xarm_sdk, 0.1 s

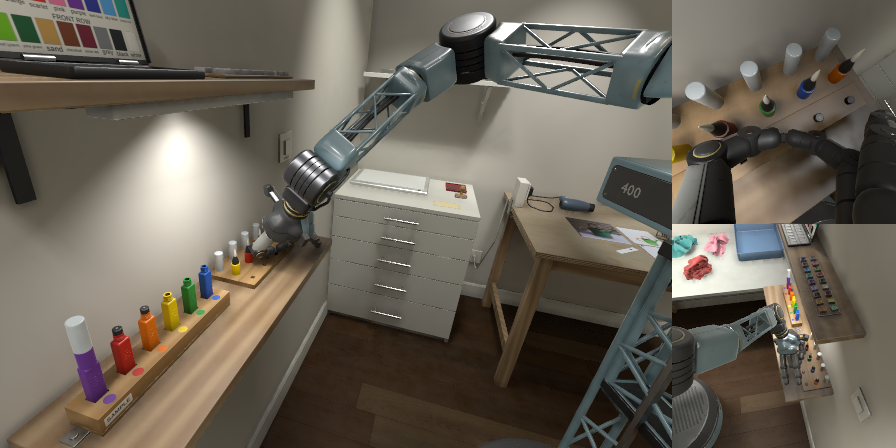R 767 -314 20, 33 -44 -84, -74 -67 7, 5, tips 0 -16 158, 30 115 165, 0 12 160, -30 117 163. Base. Camera 646 447 443, -3 -91 -41, -100 0 7
arm.set_servo_cartesian([767.5, -314.3, 19.8, 175.3, -32.9, -45.0])
arm.set_gripper_position(28)
arm.move_thumb(0.0, -15.9, 157.6)
arm.move_index(30.3, 114.9, 165.2)
arm.move_middle(0.0, 12.5, 159.8)
arm.move_ring(-30.3, 117.2, 163.1)
base.move(0.0, 0.0, 0.0)

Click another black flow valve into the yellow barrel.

arm.set_servo_cartesian([767.5, -314.3, 21.0, 175.3, -32.9, -45.0])
arm.set_gripper_position(9)
arm.move_thumb(0.0, -14.0, 157.0)
arm.move_index(30.3, 119.4, 161.1)
arm.move_middle(0.0, 10.5, 159.1)
arm.move_ring(-30.3, 115.0, 164.9)
